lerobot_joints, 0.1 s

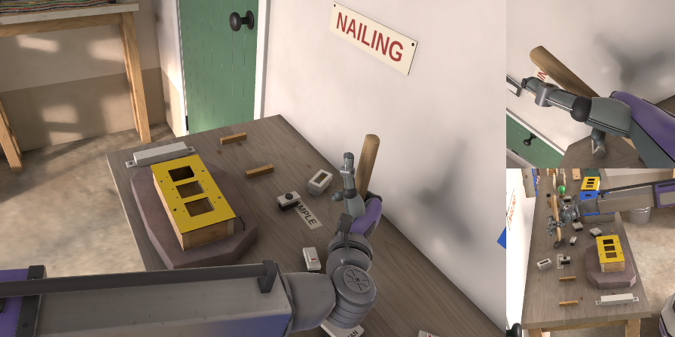R joints 12 80 252 94 -62 -12, 878 49 135, 5 100 -2, 100 -5 0, 0, tips 116 15 61, 19 29 83, 5 30 92, -13 74 120, -32 70 107. Torso joints 574. Base. Camera 481 -378 601, 37 70 -62, 90 -44 3
{"j1.pos": 11.7, "j2.pos": 79.9, "j3.pos": 252.0, "j4.pos": 94.1, "j5.pos": -62.0, "j6.pos": -11.6, "grip.pos": 0, "thumb_x.pos": 116.5, "thumb_y.pos": 14.8, "thumb_z.pos": 61.3, "index_x.pos": 19.0, "index_y.pos": 28.8, "index_z.pos": 83.5, "middle_x.pos": 5.3, "middle_y.pos": 30.3, "middle_z.pos": 91.9, "ring_x.pos": -12.9, "ring_y.pos": 74.2, "ring_z.pos": 119.6, "little_x.pos": -32.0, "little_y.pos": 70.3, "little_z.pos": 107.3, "t1.pos": 573.9, "forward.pos": 0.0, "left.pos": 0.0, "turn_left.pos": 0.0}

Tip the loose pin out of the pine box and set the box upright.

{"j1.pos": 11.8, "j2.pos": 79.6, "j3.pos": 250.1, "j4.pos": 95.8, "j5.pos": -61.9, "j6.pos": -11.9, "grip.pos": 2, "thumb_x.pos": 117.0, "thumb_y.pos": 12.3, "thumb_z.pos": 58.0, "index_x.pos": 19.2, "index_y.pos": 28.6, "index_z.pos": 82.9, "middle_x.pos": 5.3, "middle_y.pos": 29.9, "middle_z.pos": 91.6, "ring_x.pos": -12.9, "ring_y.pos": 73.4, "ring_z.pos": 119.2, "little_x.pos": -32.1, "little_y.pos": 70.5, "little_z.pos": 107.3, "t1.pos": 573.9, "forward.pos": 0.0, "left.pos": 0.0, "turn_left.pos": 0.0}
